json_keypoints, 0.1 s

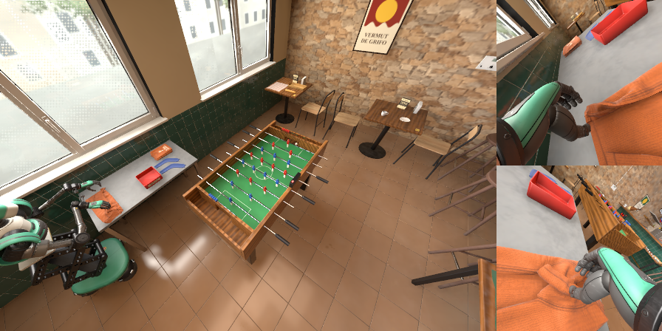R 452 24 65, 15 -7 -99, 89 -42 17, 30, tips 15 23 124, 21 69 125, 4 68 126, -13 69 122, -27 71 109. L 472 354 66, 20 1 -98, -98 -7 -20, 47, tips 15 -16 124, 21 -78 125, 4 -78 125, -13 -78 121, -28 -80 109. Base. Camera 796 -1573 1436, 48 46 -74, 64 -76 -6
{"right": {"points": [434.0, 32.9, 183.3, 429.8, 34.7, 60.8, 474.8, 13.8, 69.3], "thumb": [15.3, 23.2, 124.4], "index": [20.9, 68.8, 125.3], "middle": [4.0, 68.2, 125.7], "ring": [-12.7, 69.2, 122.0], "little": [-27.1, 71.1, 109.2]}, "left": {"points": [448.6, 352.7, 184.1, 439.4, 351.9, 59.8, 505.2, 356.5, 73.1], "thumb": [15.0, -15.6, 124.4], "index": [21.1, -77.9, 125.1], "middle": [3.9, -77.8, 124.8], "ring": [-13.0, -78.2, 121.5], "little": [-27.5, -79.9, 109.1]}, "base": [0.0, 0.0, 0.000]}

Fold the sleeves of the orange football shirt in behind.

{"right": {"points": [454.0, 34.0, 186.1, 444.5, 39.2, 64.7, 482.4, 19.5, 68.4], "thumb": [15.3, 32.2, 122.4], "index": [20.9, 64.8, 124.3], "middle": [4.0, 66.2, 124.7], "ring": [-12.8, 68.9, 122.0], "little": [-27.0, 70.5, 109.1]}, "left": {"points": [466.1, 350.6, 195.0, 447.6, 348.6, 71.7, 514.4, 353.4, 80.1], "thumb": [15.0, -15.7, 124.4], "index": [21.1, -78.5, 125.1], "middle": [3.9, -77.7, 124.8], "ring": [-12.9, -78.3, 121.4], "little": [-27.8, -79.3, 109.3]}, "base": [0.0, 0.1, 0.000]}
